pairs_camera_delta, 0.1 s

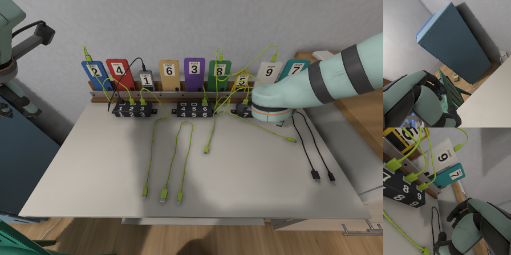R 289 -29 484, 40 57 72, 63 -74 24, 14, tips 14 21 91, 14 58 92, 5 36 62. L -325 -18 301, 1 64 77, 100 0 -1, 15, tips 14 -20 90, 14 -59 92, 5 -37 62. Base. Head 0 33. Camera 434, 0 -63 -77

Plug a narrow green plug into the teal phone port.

R: position x=+18 y=+19 z=+5 rotation rx=-11.6 ry=-0.5 rz=-5.4 grip=+1 thumb thumb_x=+1 thumb_y=+0 thumb_z=+0 index index_x=+0 index_y=+1 index_z=+0 middle middle_x=+0 middle_y=+0 middle_z=+0 | L: position x=+0 y=+0 z=+0 thumb thumb_x=+0 thumb_y=+0 thumb_z=+0 index index_x=+1 index_y=-1 index_z=+0 middle middle_x=+0 middle_y=+0 middle_z=+0 | base forward=+0 left=+0 turn_left=+0.0
